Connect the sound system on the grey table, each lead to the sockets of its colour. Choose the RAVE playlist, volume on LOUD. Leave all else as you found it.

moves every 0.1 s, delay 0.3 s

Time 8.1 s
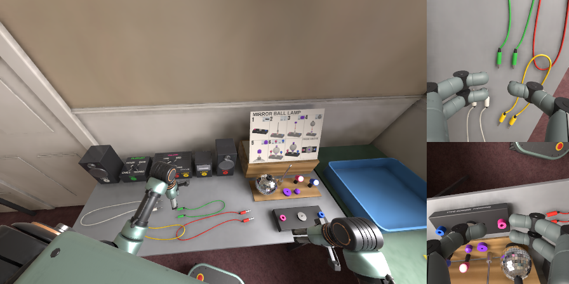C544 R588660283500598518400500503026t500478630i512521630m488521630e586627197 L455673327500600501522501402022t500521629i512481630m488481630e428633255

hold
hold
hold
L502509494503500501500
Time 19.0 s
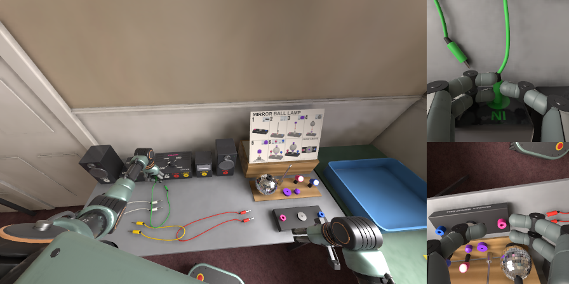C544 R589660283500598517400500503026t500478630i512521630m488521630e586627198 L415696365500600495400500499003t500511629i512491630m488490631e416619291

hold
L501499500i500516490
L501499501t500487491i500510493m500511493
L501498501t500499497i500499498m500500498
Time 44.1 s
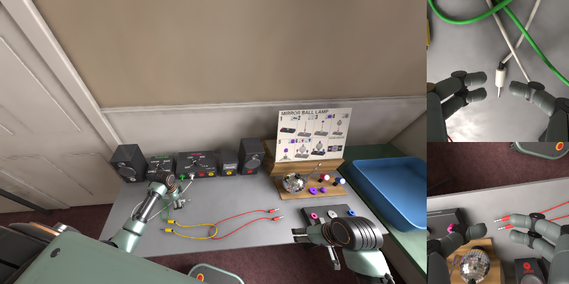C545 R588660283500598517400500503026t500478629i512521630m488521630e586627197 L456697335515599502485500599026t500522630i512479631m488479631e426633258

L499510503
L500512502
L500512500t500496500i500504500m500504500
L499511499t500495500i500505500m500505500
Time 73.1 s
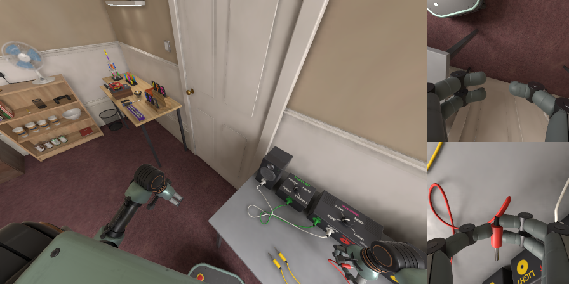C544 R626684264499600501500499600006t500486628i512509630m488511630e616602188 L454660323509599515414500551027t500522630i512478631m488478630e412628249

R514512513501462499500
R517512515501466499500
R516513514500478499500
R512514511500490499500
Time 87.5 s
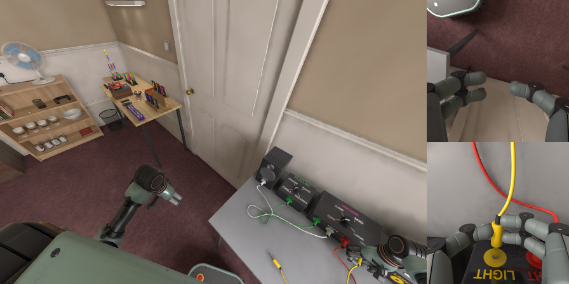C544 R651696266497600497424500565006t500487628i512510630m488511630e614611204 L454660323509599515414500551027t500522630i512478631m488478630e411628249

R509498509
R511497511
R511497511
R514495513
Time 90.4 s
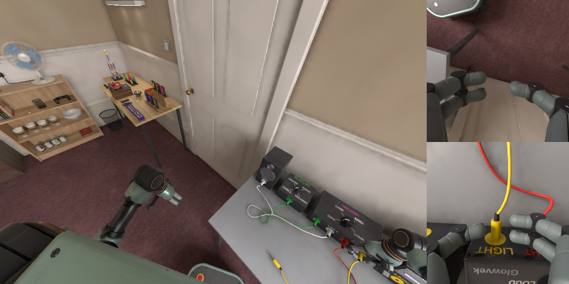C545 R653691269498600498424500565027t500477630i512522630m488522630e615609205 L454660322509599515414500551027t500522630i512478631m488478630e411628249

R437498495504472502500
R438499497505469502500
R437499497506467501500
R437499498506465501500
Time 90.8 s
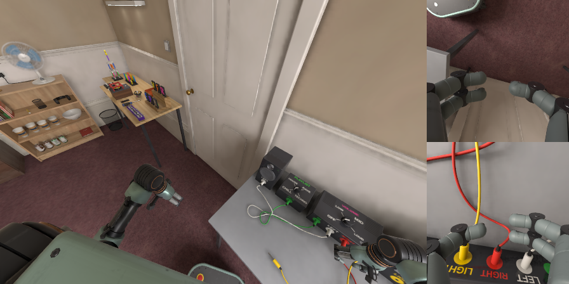C544 R632688266497600499412498548027t500477630i512521630m488521630e614607193 L454660323509599515414500551027t500522630i512478631m488478630e411628249

R438499498506465500500
R439499499506466500500
R439500499506466499500
R445507500505470499500
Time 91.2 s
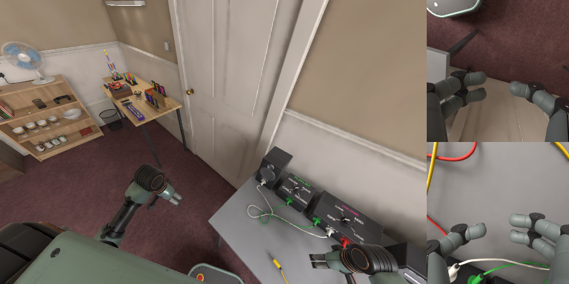C544 R606688265495600506400495503027t500477630i512521630m488521630e602613185 L454660323509599515414500551027t500522630i512478631m488478630e411628249

R450514500504475499500
R462517500503485499500
R476516499
R488512499500499500500
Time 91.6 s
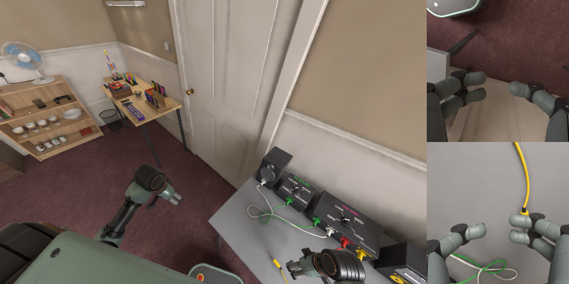C544 R582689266492599511410498457027t500477630i512521630m488521630e575624181 L454660323509599515414500551027t500522630i512478631m488478630e412628249

R494506499
R498502500
hold
hold
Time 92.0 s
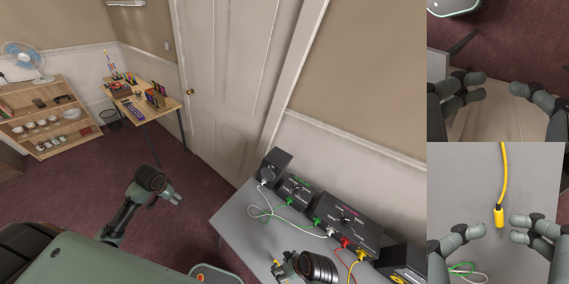C544 R571696266492599512416500445027t500477630i512521630m488521630e557627182 L454660323509599515414500551027t500522630i512478631m488478630e412628249

hold
hold
hold
R501500499
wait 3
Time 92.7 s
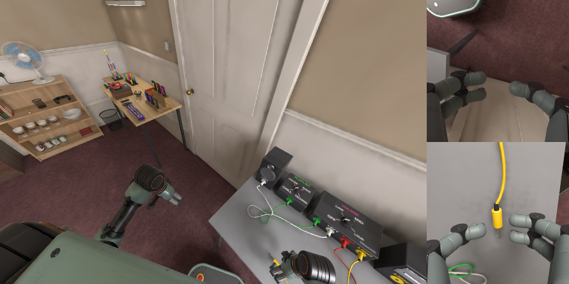C544 R570696266492599512416500445027t500477630i512521630m488521630e555627183 L454660323509599515414500551027t500522630i512478631m488478630e412628249

R500506500501498500500
R500512500
R500514499501498500500
R499513499t500505500i500496500m500496500
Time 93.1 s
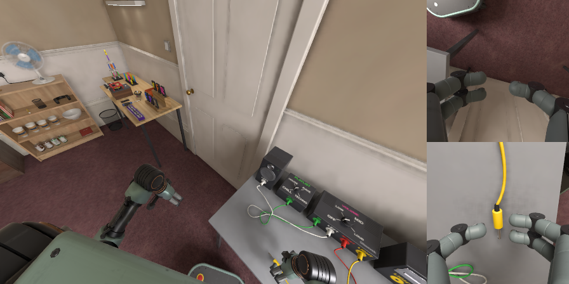C544 R570697266492599512416500445027t500477630i512521630m488521630e556627183 L454660323509599515414500551027t500522630i512478631m488478630e412628249

R499511499t500506500i500495500m500495500
R500509500
Rt500503500i500495500m500495500
Rt500502500i500495500m500495500
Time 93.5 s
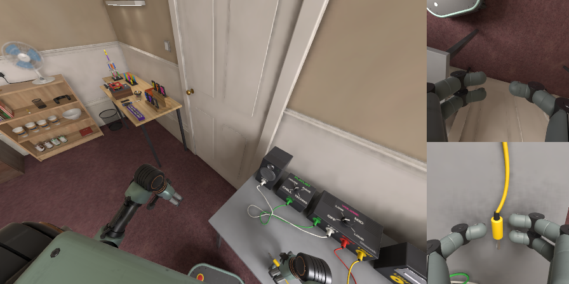C544 R570703266491599513418500443023t500479630i512520630m488520630e555627183 L454660323509599515414500551027t500522630i512478631m488478630e412628249

Rt500502500m500495500
Rt500503500i500496501m500495500
Rt500499500i500496501m500501500
Ri500496501m500501500
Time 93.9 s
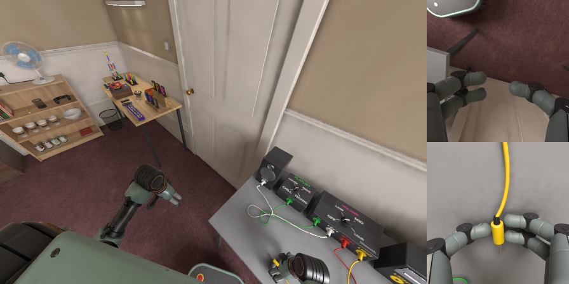C544 R570704266491599513418500443013t500484630i512514630m488514630e555627184 L454660323509599515414500551027t500522630i512478631m488478630e412628249

Rt500507496i500496498m500494497
Rt500515490i500491494m500488493
R500496500t500521486i500487491m500484490
R500490499t500518488m500486492
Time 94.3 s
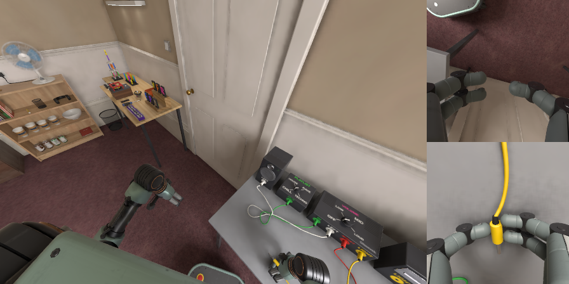C544 R570704266492599513418500443012t500483630i512511630m488514631e555627184 L454660323509599515414500551027t500522630i512478631m488478630e412628249

R500476499t500515491i500488493m500487493
R500464499t500512493i500490495m500488495
R500459499
R500462499t500514492i500489494m500487494
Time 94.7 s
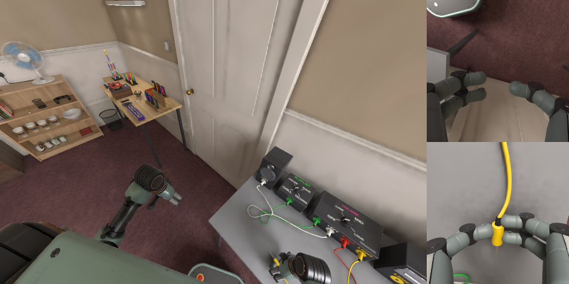C544 R570702266492599513418500443006t500487628i512510629m488511630e555627183 L454660323509599515414500551027t500522630i512478631m488478630e412628249

R500472499t500516490i500487493m500485492
R500485499t500518488i500485491m500484490
R500493500
hold
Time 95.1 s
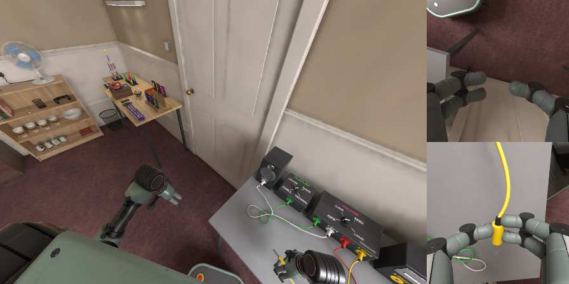C544 R570686266492599513418501443007t500487629i512511630m488511631e557626181 L454660323509599515414500551027t500522630i512478631m488478630e412628249

hold
hold
B500499499
B505494490
B514484474
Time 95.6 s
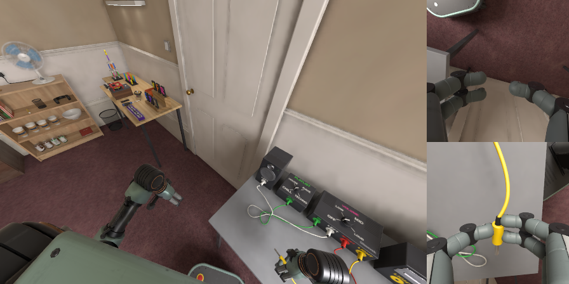C544 R570683266492599513418500443006t500487629i512510630m488511630e558626181 L454660323509599515414500551027t500522630i512478631m488478630e412628249

B523472456
B528465446
B528466447
R503501500500500501500 B523473457
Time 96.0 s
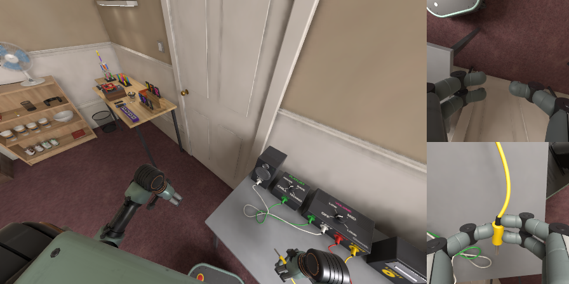C544 R571683267492599513418501443006t500487629i512510630m488511630e559626183 L455660323509598515414500552027t500522630i512478631m488478630e412628248

B513485476
hold
hold
R495497498
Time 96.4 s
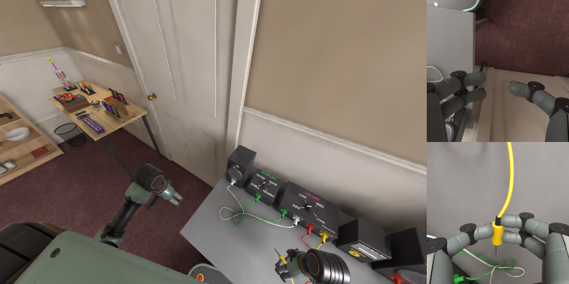C545 R568684265490599513418499443006t500487629i512510630m488511630e554626179 L453660322508599514414499551027t500522630i512478631m488478630e407628246

hold
hold
hold
hold
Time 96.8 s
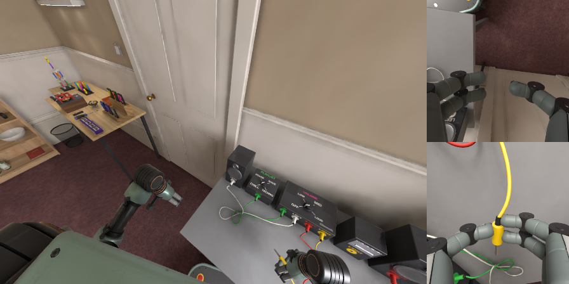C544 R570683266491599513418501443006t500487629i512510630m488511630e560626181 L454660323509598515414500552027t500522630i512478631m488478630e413628249

hold
hold
hold
hold
